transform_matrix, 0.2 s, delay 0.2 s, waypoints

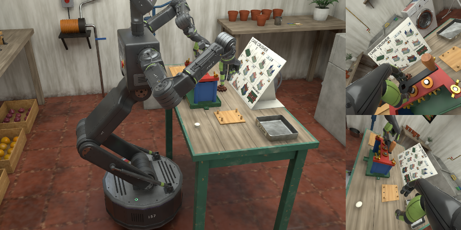R 322 -397 1058, -2 -1 -100, 66 75 -2, 44, tips 15 17 124, 24 77 125, 7 76 125, -10 40 66, -21 39 59. L 350 -45 1033, -1 1 -100, -100 8 1, 28, tips 14 -24 124, 24 -66 125, 6 -68 125, -11 -43 56, -22 -42 51. Base. Camera -245 -1541 1615, 24 83 -50, 96 -28 0
right matrix: -0.753 0.657 -0.018 0.322 0.658 0.753 -0.009 -0.397 0.008 -0.019 -1.000 1.058; gripper: 0.044; thumb: 0.015 0.017 0.124; index: 0.024 0.077 0.125; middle: 0.007 0.076 0.125; ring: -0.010 0.040 0.066; little: -0.021 0.039 0.059
left matrix: -0.083 -0.997 -0.009 0.350 -0.997 0.083 0.007 -0.045 -0.006 0.009 -1.000 1.033; gripper: 0.028; thumb: 0.014 -0.024 0.124; index: 0.024 -0.066 0.125; middle: 0.006 -0.068 0.125; ring: -0.011 -0.043 0.056; little: -0.022 -0.042 0.051
base: 0.000 0.000 0.000

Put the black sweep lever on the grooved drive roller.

right matrix: -0.754 0.657 -0.018 0.322 0.657 0.754 -0.009 -0.397 0.008 -0.019 -1.000 1.058; thumb: 0.015 0.018 0.124; index: 0.024 0.076 0.125; little: -0.021 0.039 0.060
left matrix: -0.092 -0.996 -0.009 0.349 -0.996 0.092 0.007 -0.045 -0.006 0.009 -1.000 1.021; gripper: 0.014; thumb: 0.016 -0.052 0.115; index: 0.022 -0.052 0.121; middle: 0.005 -0.054 0.119; ring: -0.011 -0.044 0.055
